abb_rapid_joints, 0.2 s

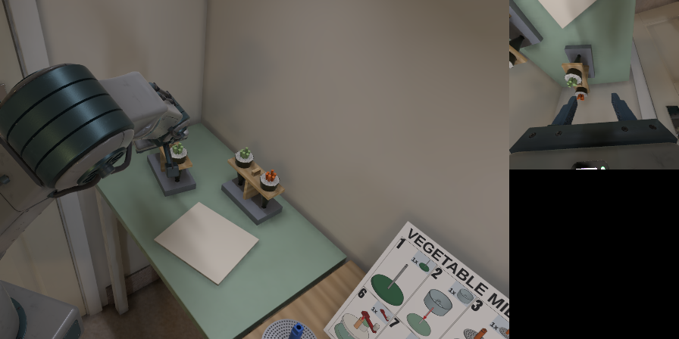R joints 84 35 71 123 -1 20 -68, 536 -104 212, 53 36 -77, -67 73 -13, 64. Torso joints 516. Base. Camera -149 -454 820, 75 12 -66, 27 -95 13
MoveAbsJ [83.6,35.4,71.2,122.5,-1.3,20.3,-67.9], vmax, fine, tool0;
g_MoveTo 64.0;
Set_torso [516.4];
Set_base [0.0,0.0,0.0];

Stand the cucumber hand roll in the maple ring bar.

Stop;
